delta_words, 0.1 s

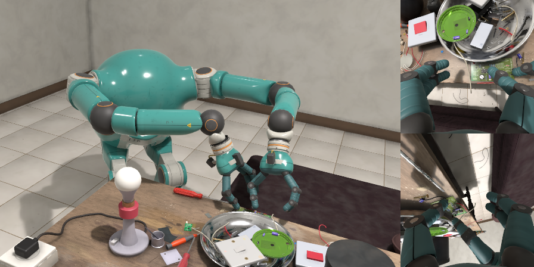R 165 636 953, 46 87 -20, 59 -14 79, 70, tips 0 -45 145, 12 43 147, -12 43 147. L 230 614 879, -10 79 -61, -89 21 41, 70, tips 0 47 143, 12 -40 141, -12 -40 141. Camera 663, 3 42 91, 100 -6 0

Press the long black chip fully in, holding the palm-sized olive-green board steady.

R left 11 up 25 away 23 tipaway 0 open 1t500500500i500500500m500500500 L right 1 up 31 away 14 tipaway 0 close 4t500495497i500500500m500500500
